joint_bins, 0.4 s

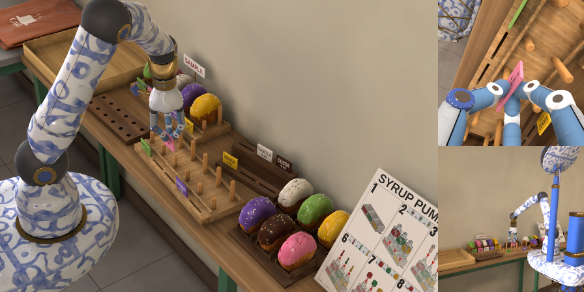R joints 18 24 42 117 -27 49 41, 443 98 118, 1 -7 -100, 100 -3 1, 2, tips 0 -10 148, 6 6 147, -7 6 146. Torso joints 508. Base. Camera -320 -1092 1170, 49 62 -61, 80 -60 3

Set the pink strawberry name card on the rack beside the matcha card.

110 135 116 146 113 106 156 0 128 128 128 128 128 128 128 128 128 128 128 128 128
